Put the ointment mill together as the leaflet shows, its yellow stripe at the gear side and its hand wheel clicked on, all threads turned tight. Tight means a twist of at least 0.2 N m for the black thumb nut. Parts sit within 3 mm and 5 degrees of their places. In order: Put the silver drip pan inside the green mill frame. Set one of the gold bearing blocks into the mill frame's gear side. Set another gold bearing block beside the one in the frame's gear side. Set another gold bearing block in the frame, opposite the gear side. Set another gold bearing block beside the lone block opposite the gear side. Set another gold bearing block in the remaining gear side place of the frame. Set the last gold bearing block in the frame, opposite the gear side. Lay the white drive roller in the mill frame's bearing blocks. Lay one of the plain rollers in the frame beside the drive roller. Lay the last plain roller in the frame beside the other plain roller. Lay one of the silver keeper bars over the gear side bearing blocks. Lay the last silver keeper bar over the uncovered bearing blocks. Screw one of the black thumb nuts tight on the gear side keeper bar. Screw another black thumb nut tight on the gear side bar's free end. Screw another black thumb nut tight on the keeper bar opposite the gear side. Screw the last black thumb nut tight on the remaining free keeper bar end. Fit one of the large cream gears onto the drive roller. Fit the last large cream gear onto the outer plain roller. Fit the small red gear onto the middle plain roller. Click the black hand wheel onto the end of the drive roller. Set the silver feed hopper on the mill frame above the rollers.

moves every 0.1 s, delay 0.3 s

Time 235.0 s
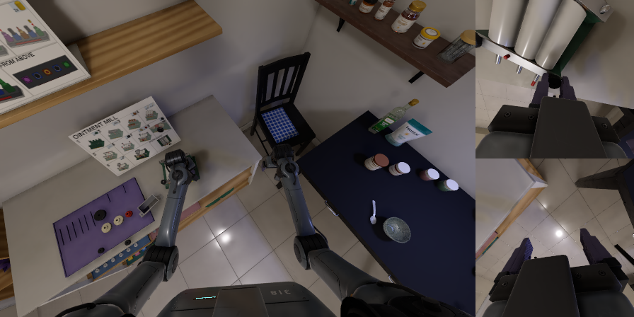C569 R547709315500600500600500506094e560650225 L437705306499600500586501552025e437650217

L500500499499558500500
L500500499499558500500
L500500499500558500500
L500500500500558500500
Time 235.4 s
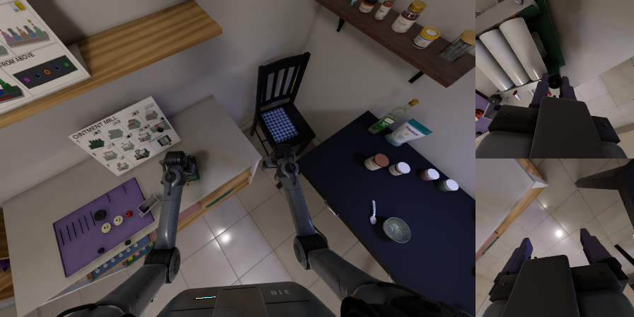C569 R547709315500600500600500506094e560650225 L437705306499600501594501465025e439650215

L499500500499558500500
L499500500500558500500
L499500500500558500500
L499500500500558500500
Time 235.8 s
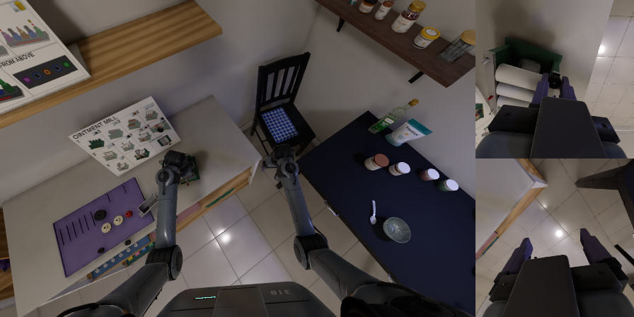C569 R547709315500600500600500506094e560650225 L437705306500600501532501405025e441650217

L500500500500559500500
L500500500500559501500
L500500500500558500500
L500500500500554500510e499497509
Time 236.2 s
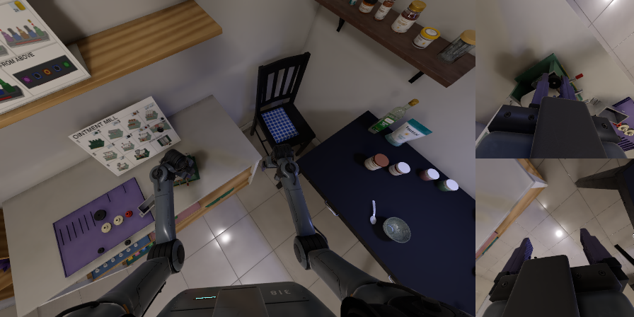C569 R547709315500600500600500506094e560650225 L437705306501600501447501415025e442649221

L500500500500534500500
L500500500500512500500
hold
hold
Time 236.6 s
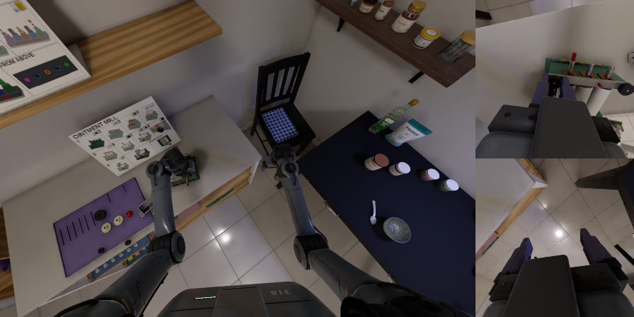C569 R547709315500600500600500506094e560650225 L437706306501600500401501485025e442648226

hold
hold
hold
L500500501500475500500
L500500501500450500500
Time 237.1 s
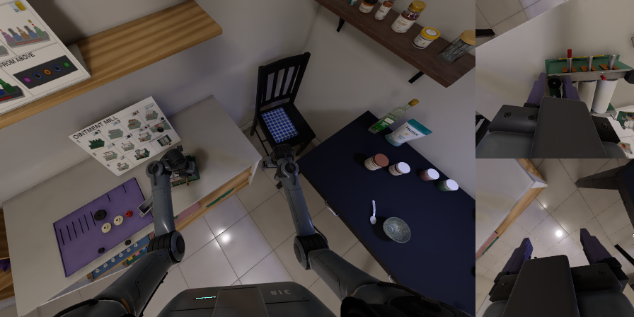C569 R547709315500600500600500506094e560650225 L437706306501600500400501496035e442648226

L500500499500442500500
L500500499500442500500
L500500500500442500500
L500500501500442501500
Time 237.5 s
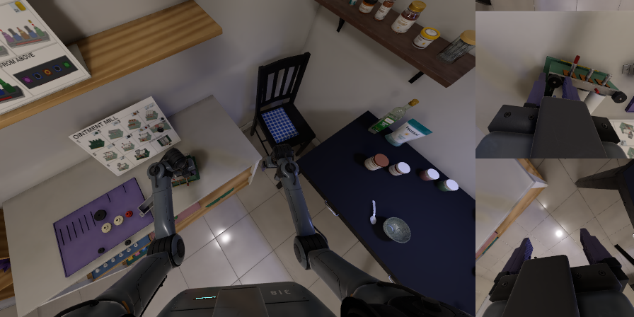C569 R547709315500600500600500506094e560650225 L437706306501600500414501450035e442648224

L500500500500442501500
L500500500500442500500
L500500500500442500500
L500500500500442500500
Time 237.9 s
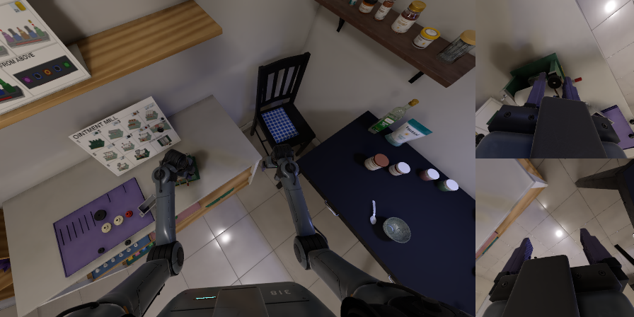C569 R547709315500600500600500506094e560650225 L437706306500600500485500401035e441650219

L500500500500442500500
L500500500500442500500
L499500500500442501500
L499500500500442501500
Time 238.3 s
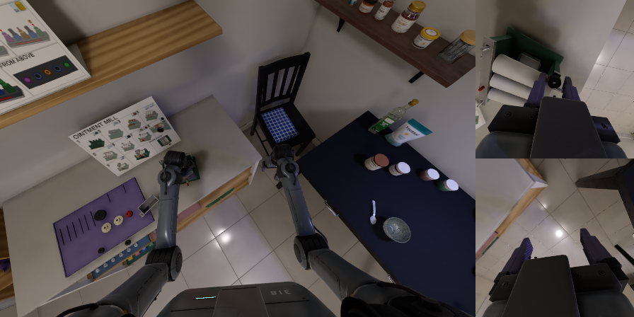C569 R547709315500600500600500506094e560650225 L437706306500600501567500426035e440650216

L500500500500442500500
L500500500500441500500
L500500500500442500500
L500500500500442500500
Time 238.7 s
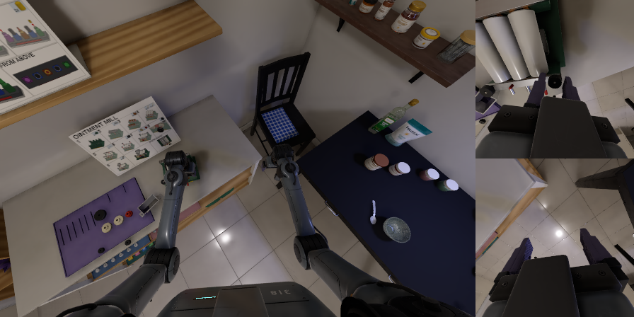C569 R547709315500600500600500506094e560650225 L437706306499600500600501505035e438650216

L500500500500442500500
L500500500500442500500
L500500500500442500500
L500500500500442500500e498496516
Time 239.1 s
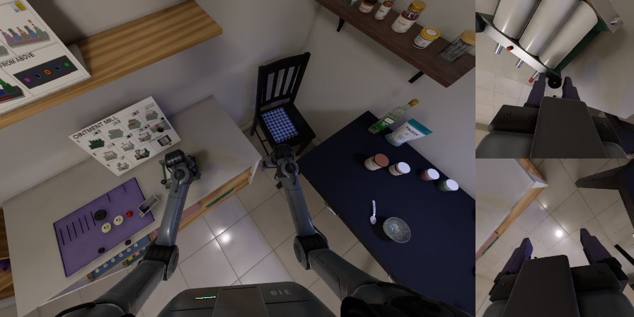C569 R547709315500600500600500506094e560650225 L437706306499600500559501581035e437650218

L500500500500441500500
L500500500500445500492
L500500500499467500500e499498505
L500500500499489500500
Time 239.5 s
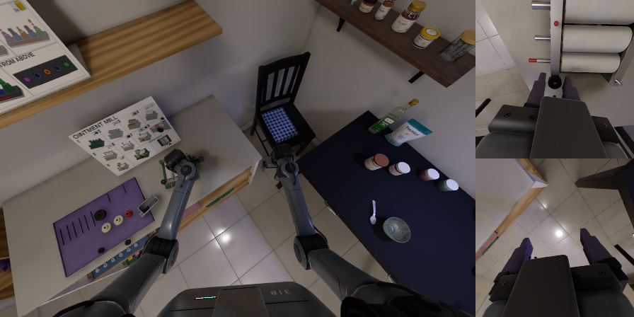C569 R547709315500600500600500506094e560650225 L437706306500600500474500597035e437649223

hold
L500500500500500500492
hold
L500500500500505500500
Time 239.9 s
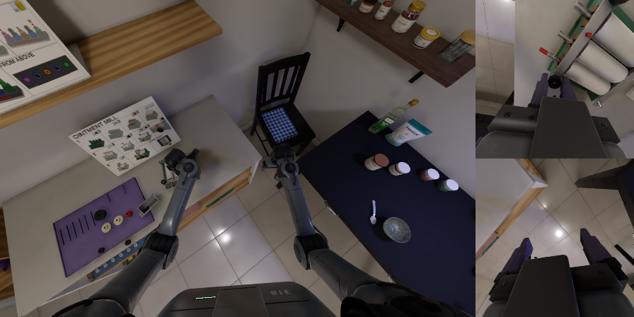C569 R547709314500600500600500506094e560650225 L437706306500600499437501578027e437648226

L500500500500525500500
L500500500500547500492
L500500500501557500500
L500500500500558500500
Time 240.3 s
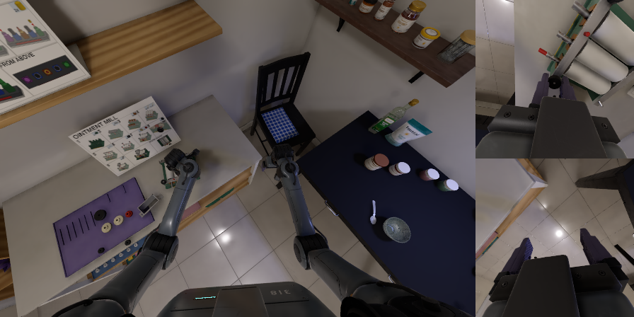C569 R547709315500600500600500506094e560650225 L437706306500600499444501583025e437648226

L500500500500559500500
L500500500500559500500
L500500500500558500500
L500500500500558500500
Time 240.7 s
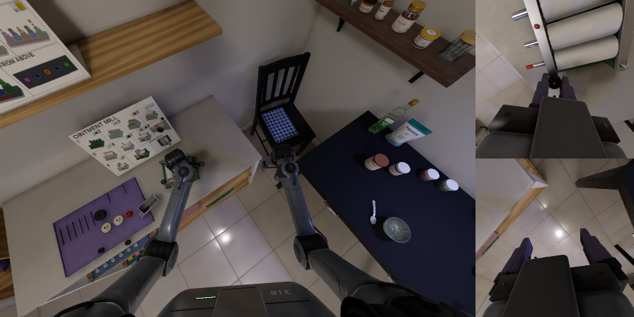C569 R547709315500600500600500506094e560650225 L437706306499600499524501597024e437649221

L500500500500559500500
L500500499500558500500
L500500499500558499500
L500500499500558500500
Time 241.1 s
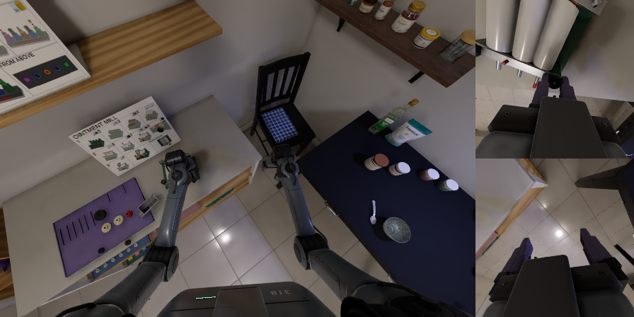C569 R547709315500600500600500506094e560650225 L437706306499600500591501541024e437650217

L500500499500558500500
L500500500500558500500
L500500500500558500500
L500500500500559500500
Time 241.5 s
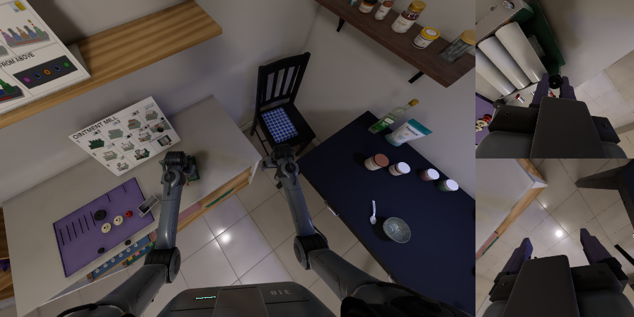C569 R547709315500600500600500506094e560650225 L437706306500600501590501456024e439650215

L499500500500559500500
L499500500500558500500
L499500500500558500500
L500500500501558500500
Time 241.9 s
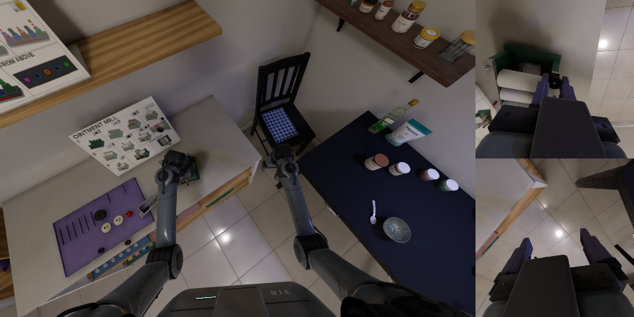C569 R547709315500600500600500506094e560650225 L437706306501600501521500402024e441650217

L500500500501558500500
L500500500501558500500
L500500500500558500500
L500500500500554500510e499498508
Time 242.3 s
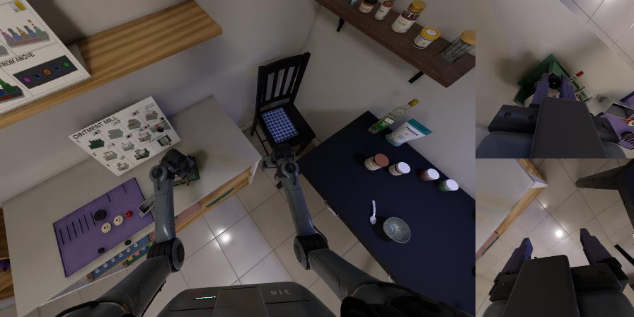C569 R547709315500600500600500506094e560650225 L437706306501600500438500421024e442649221

L500500500500534500500
L500500500500512499500
hold
hold
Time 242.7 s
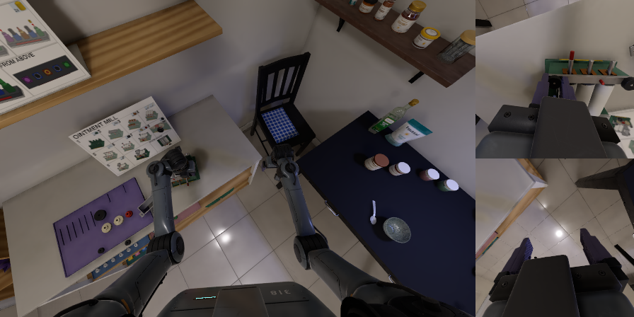C569 R547709315500600500600500506094e560650225 L437706306500600499400500491024e441648226

hold
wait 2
L500500500500475501500
L500500500500451501500
L500500500500442500500
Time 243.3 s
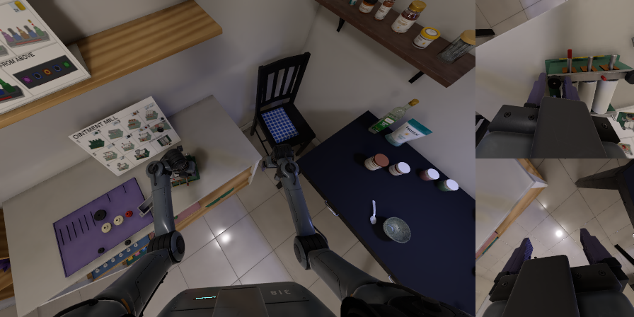C569 R547709315500600500600500506094e560650225 L437706306501600499400501496034e442648226

L500500500500441500500
L500500500501442500500
L500500500501442500500
L500500500500442500500
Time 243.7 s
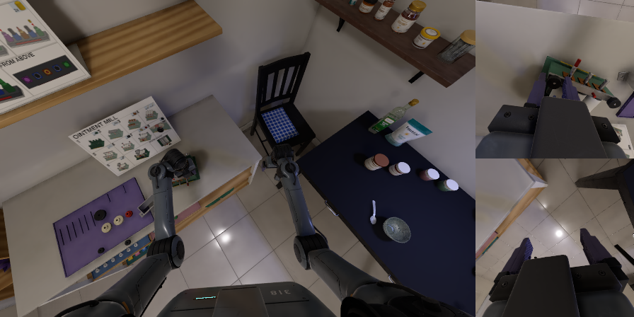C569 R547709314500600500600500506094e560650225 L437706306501600500420500440034e442649222

L500500501500442500500
L500500500500442500500
L499500499500442500500
L500500500500442500500
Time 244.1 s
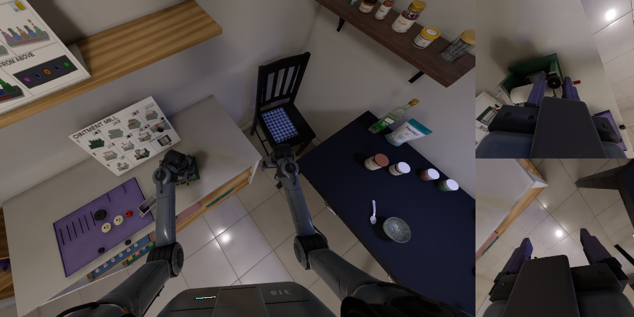C569 R547709314500600500600500506094e560650225 L437706306501600501496501400034e441650218

L500500501500442500500
L500500500499442500500
L499500500499442500500
L500500500500442500500
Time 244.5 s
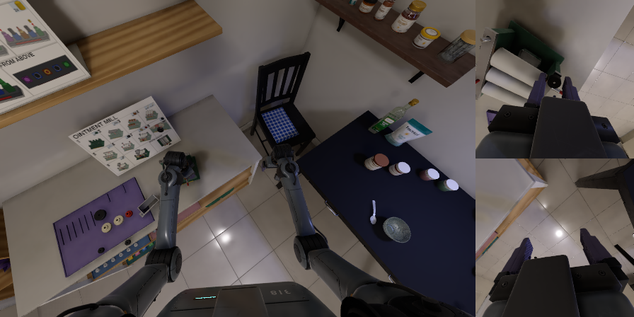C569 R547709315500600500600500506094e560650225 L437706306500600501575501434034e440650215

L500500500500442501500
L500500500500442501500
L500500500500441500500
L500500500500441500500
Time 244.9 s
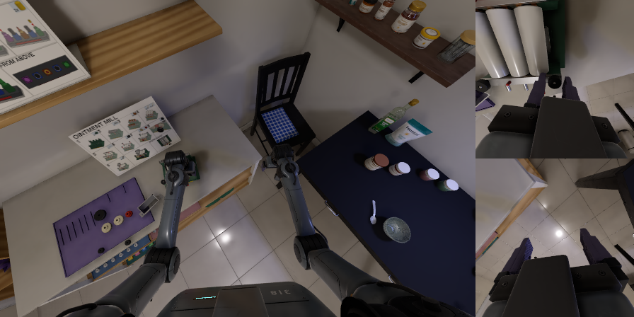C569 R547709315500600500600500506094e560650225 L437706306500600500599500516034e439650216

L500500500500442500500
L500500500500442500500
L500500500500442500500
L500500500500442500500e500495517
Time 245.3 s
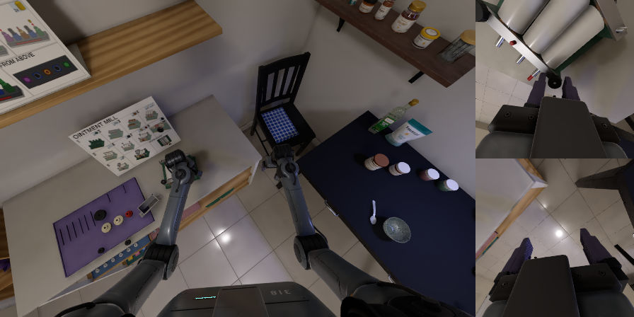C569 R547709314500600500600500506094e560650225 L437706306499600500549501587034e437650219

L500500500500446500492
L500499500500467500500e499498506
L500500500500489500500
hold
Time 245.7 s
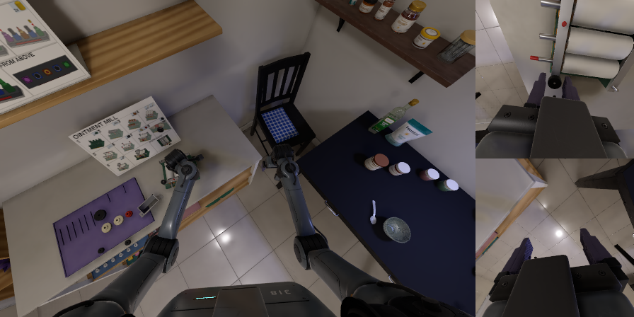C569 R547709314500600500600500506094e560650225 L437706306500600499463500593034e437648225

L500500500500500500492
hold
L500500500499505500500
L500500500499525500500
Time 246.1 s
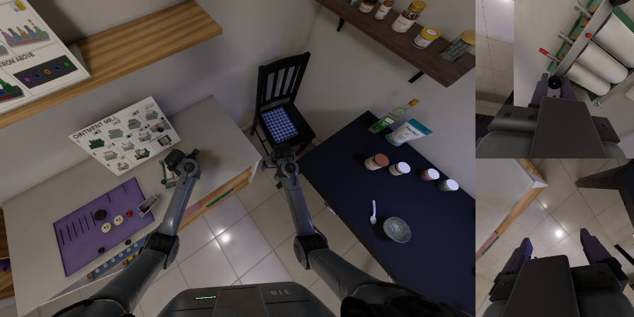C569 R547709314500600500600500506094e560650225 L437706306500600500437500578026e437648226

L500500500500547500492
L500500500500557500500
L500500500500559500500
L500500500500559500500
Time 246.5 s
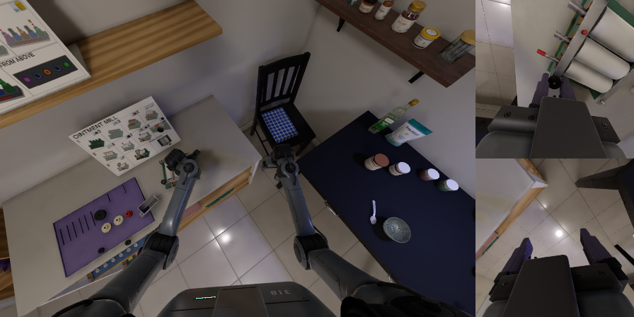C569 R547709315500600500600500506094e560650225 L437706306500600499451501587025e437648225

L500500500500559500500
L500500500500559500500
L500500500500559500500
L500500499500558500500
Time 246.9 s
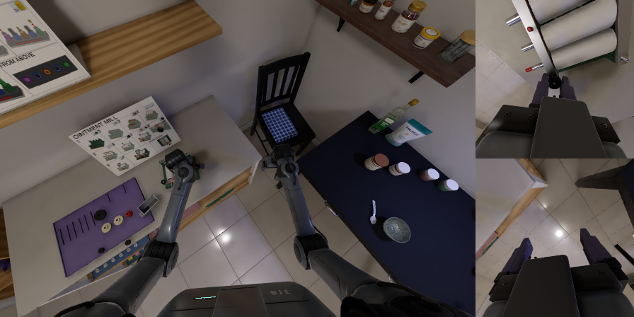C569 R547709315500600500600500506094e560650225 L436706306499600500535500594024e437649220

L500500499500558500500
L500500499500558500500
L500500499500558500500
L500500499500558500500
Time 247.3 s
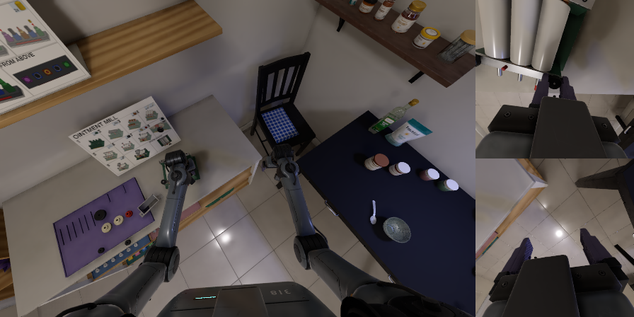C569 R547709315500600500600500506094e560650225 L437706306500600501595500531024e438650216

L500500499500558500500
L500500499500558500500
L500500500500559500500
L499500500500558500500
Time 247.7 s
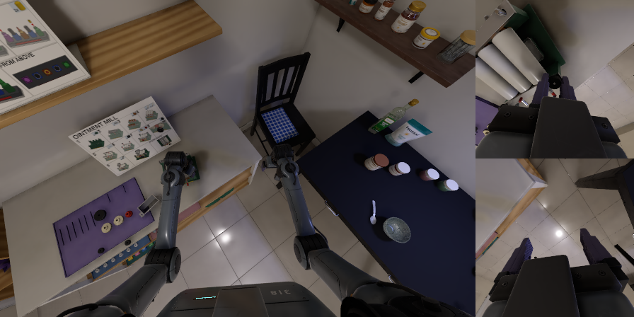C569 R547709315500600500600500506094e560650225 L437706306500600501584501446024e440650215

L499500500500558500500
L499500500500558501500
L499500500500558501500
L499500500500558500500
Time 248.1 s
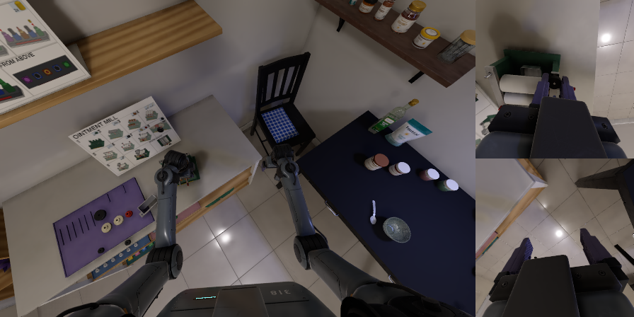C569 R547709315500600500600500506094e560650225 L437706306501600501511501401024e441650217

L500500500500558500500
L500500500500559500500
L500500500500555500510e498497510
L500500500500533500500
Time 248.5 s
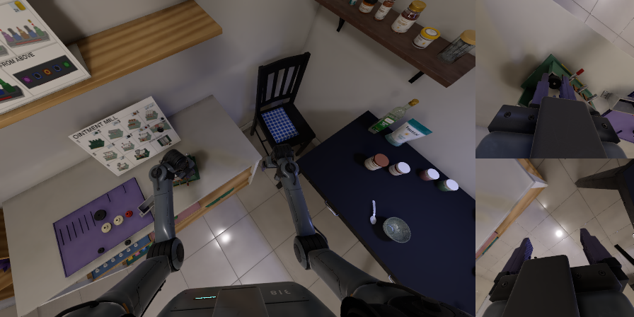C569 R547709315500600500600500506094e560650225 L437706306501600500430501429024e441649222

L500500500500511500500
hold
hold
hold
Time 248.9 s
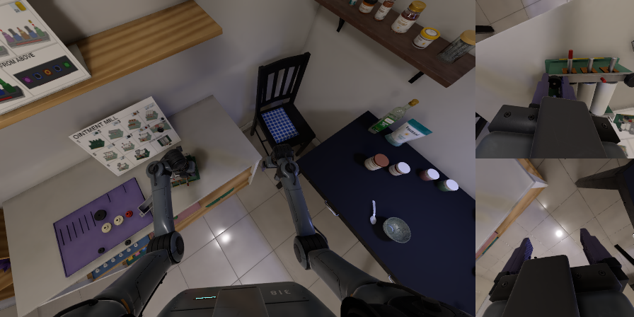C569 R547709315500600500600500506094e560650225 L437706306501600499400501494024e441648226

hold
hold
L500500500500475500500
L500500501500451501500
L500500500500443501500
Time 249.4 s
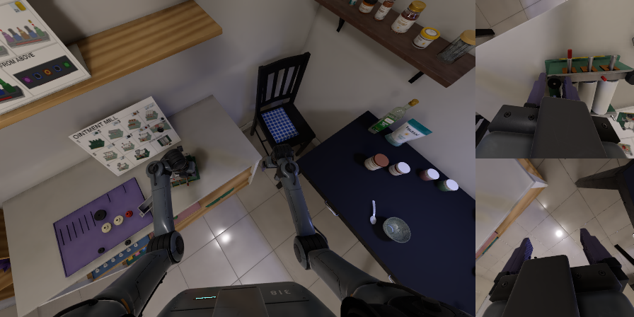C569 R547709315500600500600500506094e560650225 L437706306501600499400501495034e441648226

L500500500500442500500
L500500500501441500500
L500500500501442500500
L499500499500442500500
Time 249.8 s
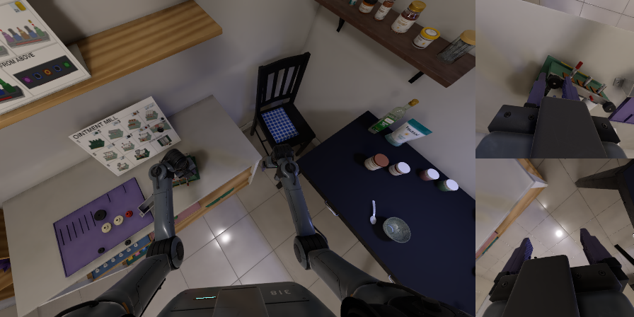C569 R547709315500600500600500506094e560650225 L437706306501600500426500432034e441649222

L500500500500442500500
L500500500500442500500
L500500500500442500500
L500500501500442500500
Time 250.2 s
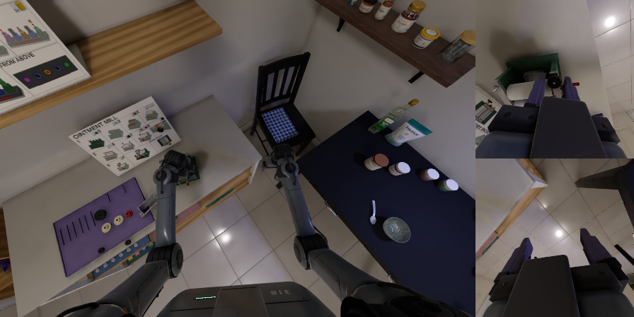C569 R547709315500600500600500506094e560650225 L437706306501600501507501400034e441650217

L500500501500442500500
L499500500500441500500
L499500499500441500500
L500500500499442500500
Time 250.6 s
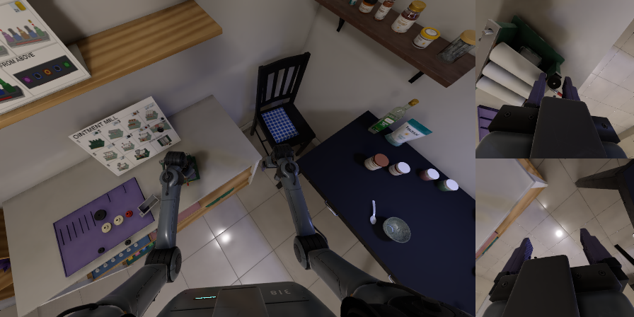C569 R547709315500600500600500506094e560650225 L437706306500600501581501442034e440650215

L500500500499442500500
L500500500500442500500
L500500500500442500500
L500500500500442500500
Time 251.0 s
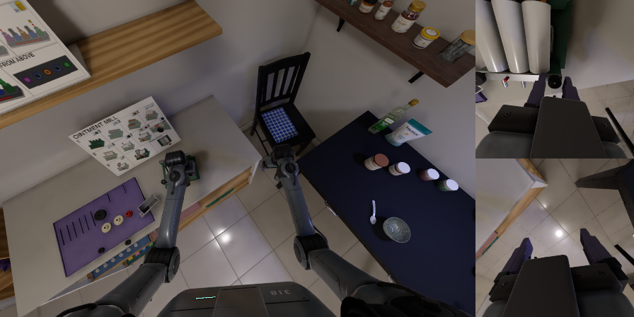C569 R547709315500600500600500506094e560650225 L437706306500600500596500527034e438650216

L500500500500442501500
L500500500500442500500
L500500500500442500500
L501500500500442500500
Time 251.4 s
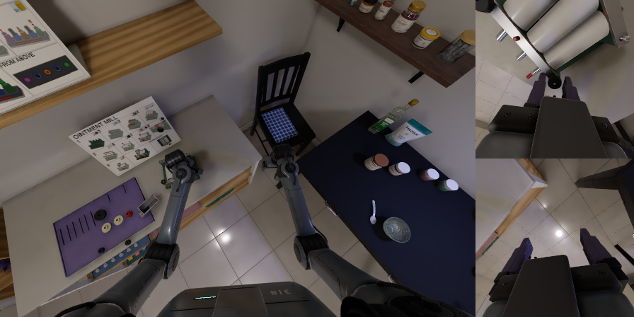C569 R547709315500600500600500506094e560650225 L437706306500600500539500592034e438650219

L500500500499446500492
L500500500500466500500
L500500500500489500500
hold
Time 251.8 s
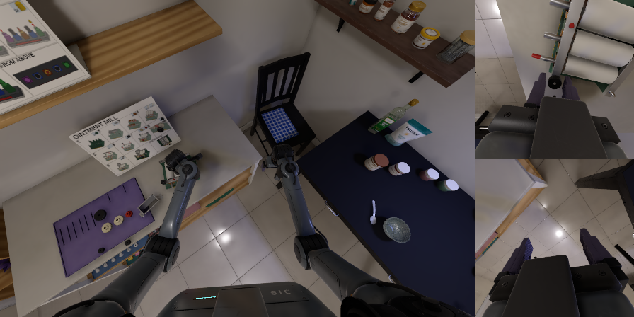C569 R547709315500600500600500506094e560650225 L437706306500600500454500589034e438648224

hold
L500500500500500500492
L500500500
hold
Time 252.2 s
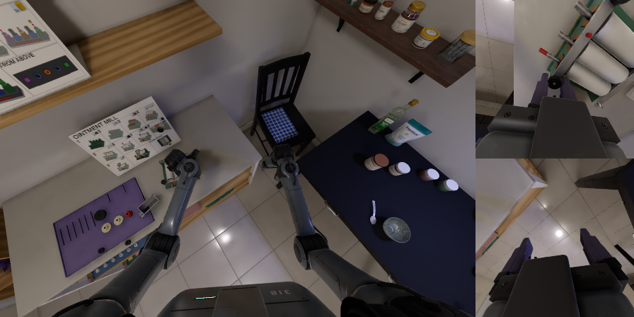C569 R547709315500600500600500506094e560650225 L437706306500600499437501578026e438648226

L500500500500505500500
L500500500500525500492
L500500500500547500500
L500500500500557500500
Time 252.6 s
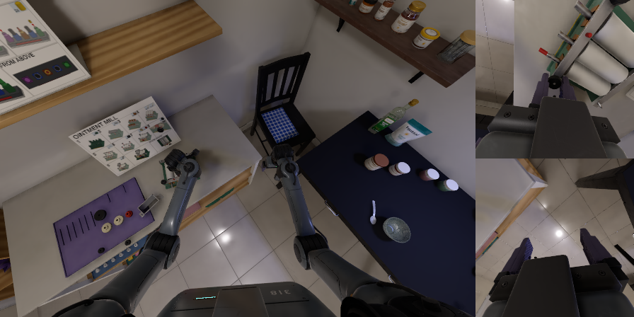C569 R547709315500600500600500506094e560650225 L437706306500600499438501578025e438648226

L500500500500559500500
L500500500500558500500
L500500500500558500500
L500500500500559500500
